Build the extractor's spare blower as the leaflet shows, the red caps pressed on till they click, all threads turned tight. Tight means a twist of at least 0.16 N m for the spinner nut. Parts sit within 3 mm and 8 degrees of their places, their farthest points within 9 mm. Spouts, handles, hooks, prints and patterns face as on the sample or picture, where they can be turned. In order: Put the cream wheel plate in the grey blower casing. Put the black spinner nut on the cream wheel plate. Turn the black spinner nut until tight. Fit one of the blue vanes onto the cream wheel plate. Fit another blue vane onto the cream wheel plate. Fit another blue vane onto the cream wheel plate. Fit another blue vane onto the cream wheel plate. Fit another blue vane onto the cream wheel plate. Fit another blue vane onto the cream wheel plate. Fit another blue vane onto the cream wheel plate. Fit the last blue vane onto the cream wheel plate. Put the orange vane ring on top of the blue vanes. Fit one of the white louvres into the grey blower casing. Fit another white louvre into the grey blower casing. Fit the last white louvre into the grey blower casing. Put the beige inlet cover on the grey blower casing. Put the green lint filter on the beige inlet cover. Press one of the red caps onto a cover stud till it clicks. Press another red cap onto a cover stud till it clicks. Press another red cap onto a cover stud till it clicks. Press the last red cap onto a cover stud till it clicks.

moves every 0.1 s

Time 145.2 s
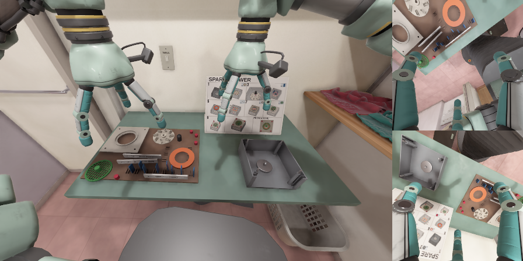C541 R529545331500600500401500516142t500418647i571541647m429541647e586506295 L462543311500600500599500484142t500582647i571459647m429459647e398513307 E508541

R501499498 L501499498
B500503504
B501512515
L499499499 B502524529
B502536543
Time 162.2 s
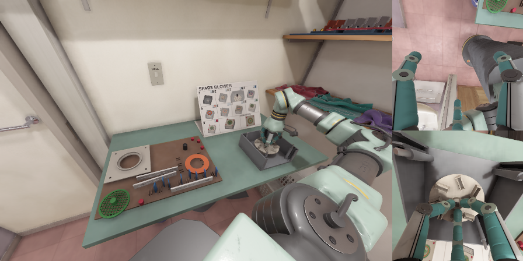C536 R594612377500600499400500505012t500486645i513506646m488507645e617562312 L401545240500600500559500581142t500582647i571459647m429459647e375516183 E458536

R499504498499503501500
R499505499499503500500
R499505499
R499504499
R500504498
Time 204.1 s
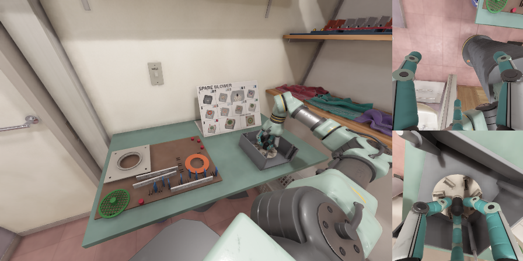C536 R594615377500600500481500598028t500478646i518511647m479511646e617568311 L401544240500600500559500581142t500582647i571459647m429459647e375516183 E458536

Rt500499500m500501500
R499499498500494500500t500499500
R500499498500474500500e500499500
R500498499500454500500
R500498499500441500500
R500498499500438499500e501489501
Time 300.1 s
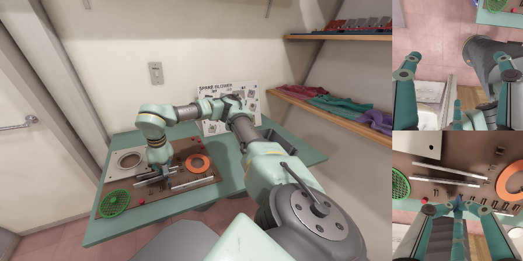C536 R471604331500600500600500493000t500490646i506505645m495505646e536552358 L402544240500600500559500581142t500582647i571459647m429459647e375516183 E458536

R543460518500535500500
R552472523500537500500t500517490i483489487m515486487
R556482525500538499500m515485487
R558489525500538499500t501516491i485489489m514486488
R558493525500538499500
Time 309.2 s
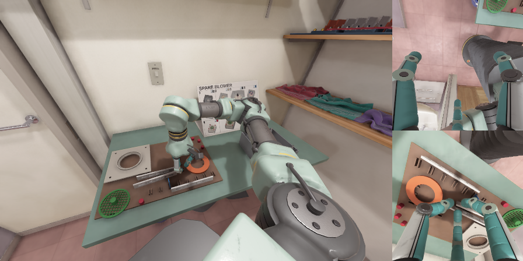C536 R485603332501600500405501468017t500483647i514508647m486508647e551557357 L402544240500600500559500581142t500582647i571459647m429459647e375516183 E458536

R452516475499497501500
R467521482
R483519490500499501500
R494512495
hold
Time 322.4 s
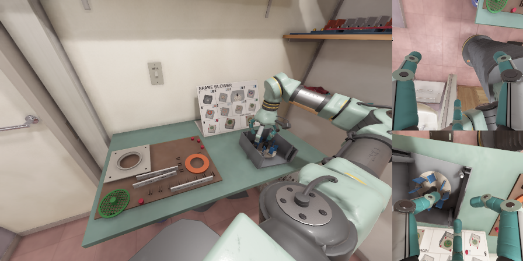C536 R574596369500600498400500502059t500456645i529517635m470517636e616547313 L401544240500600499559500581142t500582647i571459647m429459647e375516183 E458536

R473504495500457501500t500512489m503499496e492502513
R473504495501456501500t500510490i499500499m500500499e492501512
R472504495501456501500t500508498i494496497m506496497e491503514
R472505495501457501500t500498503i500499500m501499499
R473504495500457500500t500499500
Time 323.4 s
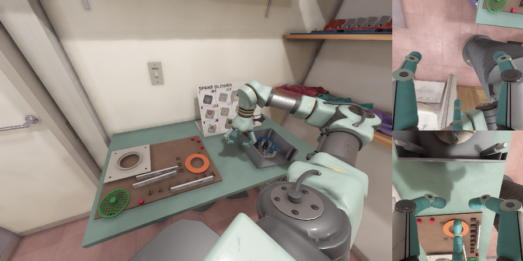C536 R550602366500600499477499403046t500468633i527515632m473515632e608550325 L401544240500600500559500581142t500582647i571459647m429459647e375516183 E458536

R472504496500457500500
R472504495500457500500
R473505496501457500500
R474505495500457500500
R474506495500456501500
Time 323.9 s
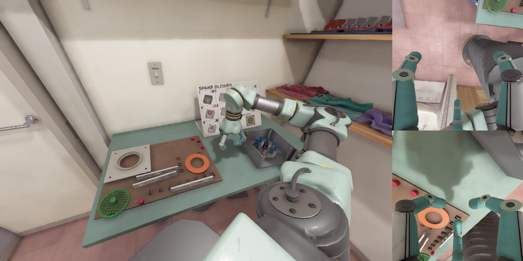C536 R538604365500600499543499410046t500468632i527515632m473516632e601555333 L401544240500600500559500581142t500582647i571459647m429459647e375516183 E458536

R473506495500456501500
R473507496501456501500
R474508496501457500500e479508517
R475510496501457500500
R475511495500457500500
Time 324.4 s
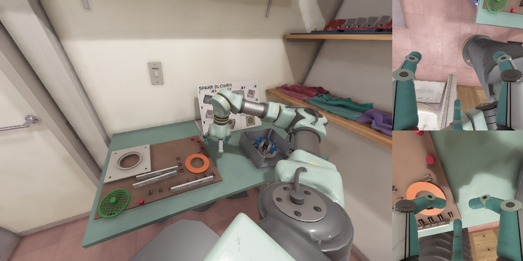C536 R526609363500600500590500457046t500468632i527515632m473516632e593559340 L401544240500600500559500581142t500582647i571459647m429459647e375516183 E458536

R476513495500457500500
R478514496500457500500
R481517497500457500500
R484520497500458500500
R488522497500466501500
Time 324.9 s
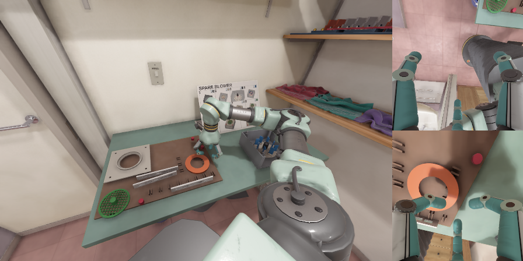C536 R517616362501600499599500516046t500468632i527515632m473516632e585563345 L401544240500600500559500581142t500582647i571459647m429459647e375516183 E458536

R492522497500476501500
R496515498501487501500
R499507499501494500500
hold
hold
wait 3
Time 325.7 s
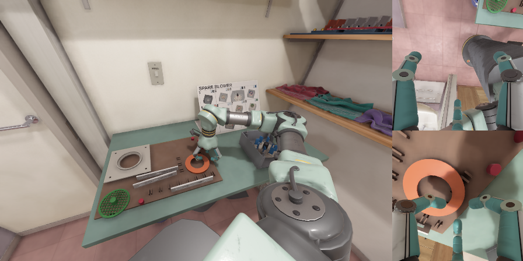C536 R515622362500600500592500538046t500468632i527515632m473516632e584565346 L401544240500600500559500581142t500582647i571459647m429459647e375516183 E458536

R501507498
R502514498
R502518498
R501515499
R500509499
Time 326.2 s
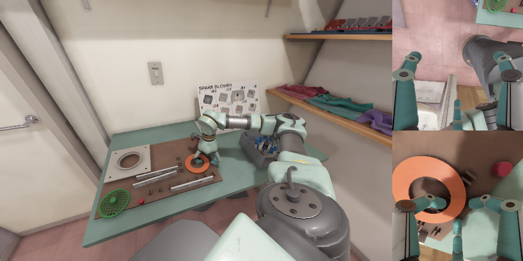C536 R515628362500600500592500538046t500468632i527515632m473516632e584567345 L401544240500600500559500581142t500582647i571459647m429459647e375516183 E458536

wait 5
Rm499500501
R501500499
hold
hold
Rm498500501
hold
Rt500503500i497498500m503498501
R500498499t500504500i496498500
R500497499m504498500
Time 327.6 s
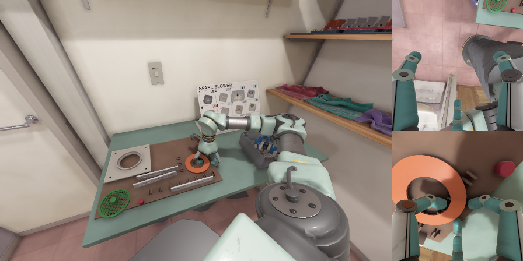C536 R516629362500600500592500538042t500471632i525514632m474515633e584567345 L401544240500600500559500581142t500582647i571459647m429459647e375516183 E458536

Rt500505500i496498500m504497500
Rt500505501i496498501m505497500
Rt500504500
Rt500503500i496498500m504498500
Rt500503500i495497500m505498500
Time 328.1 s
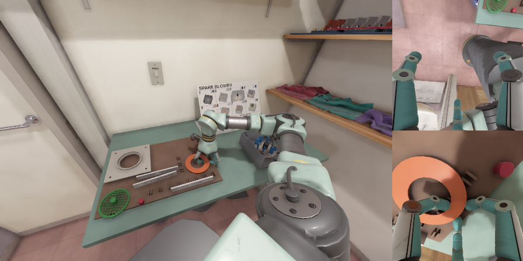C536 R515629362500600500592500538031t500476633i520512633m480512633e584567345 L401544240500600500559500581142t500582647i571459647m429459647e375516183 E458536

Rt500498500m501500500
Ri498499500
Rt500502498i498499498m503497498
Rt500505498i496498497m505496497
hold
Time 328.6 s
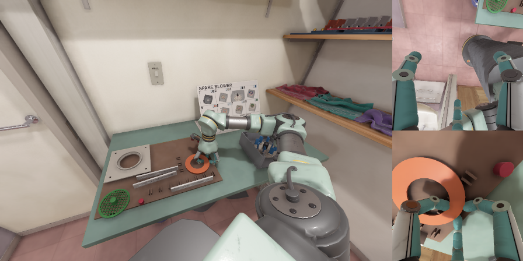C536 R515629362500600500592500538025t500477632i516510632m483510632e584567345 L401544240500600500559500581142t500582647i571459647m429459647e375516183 E458536

hold
Ri498497499
hold
R501496499
R501485499
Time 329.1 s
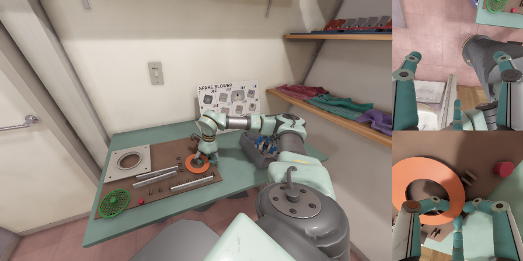C536 R516628362500600500592500538023t500477632i515510632m485510632e584567345 L401544240500600500559500581142t500582647i571459647m429459647e375516183 E458536

R503471500500502500500
R509458500500513500500
R517451500500525500500
R529454500500536500500
R540461500500541500500
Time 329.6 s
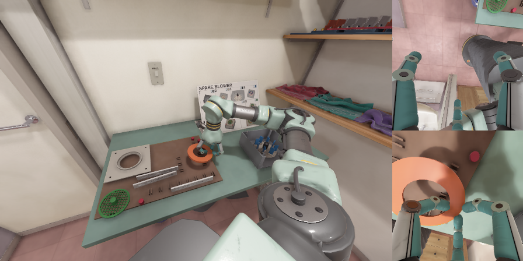C536 R521612362500600500599500514023t500477632i514509632m485510632e589561343 L402544240500600500559500581142t500582647i571459647m429459647e375516183 E458536

R548471501500543500500
R553479501500543500500
R555486502500543500500t500504498m500497499
R556490502500543500500
R556492502500543500500
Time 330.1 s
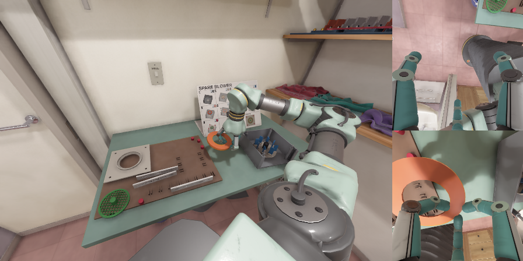C536 R544603363500600500586500449022t500478632i514509632m485510632e605553329 L401544240500600500559500581142t500582647i571459647m429459647e375516183 E458536

R557493501500543500500
R557494501500544499500
R557494501500544499500e522492467
R556494502500543500500
R556496502500543500500i500496499m500498500
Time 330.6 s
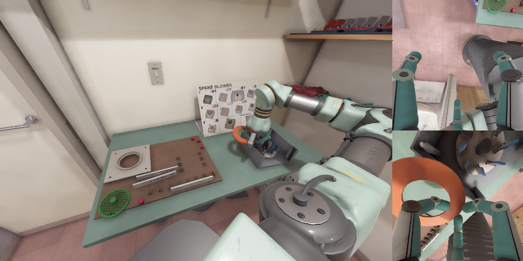C536 R570601364500600500534500406022t500478632i514510632m485510632e617547312 L401544240500600500559500581142t500582647i571459647m429459647e375516183 E458536

R556501501500543500500
R553507501501541499500
R539517500501532499500
R523523500500521499500e505511492
R509518499500510500500e502511498
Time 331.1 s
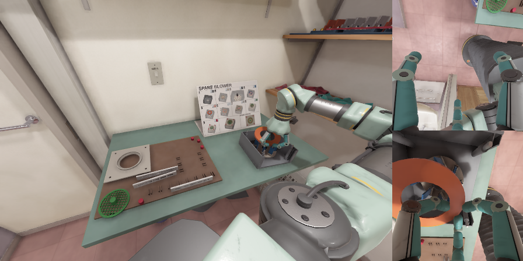C536 R590606365500600500478500402023t500478632i515509632m484510632e622547302 L401544240500600500559500581142t500582647i571459647m429459647e374516183 E458536

Re500506501
R500501499
hold
hold
hold
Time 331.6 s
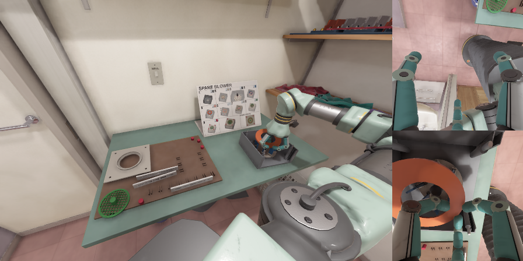C536 R591608365500600500475500403023t500478632i515509632m484510632e622549302 L401544240500600500559500581142t500582647i571459647m429459647e375516183 E458536

hold
R501502499490500503500
R502504499482500505500
R501504499483500505500
hold
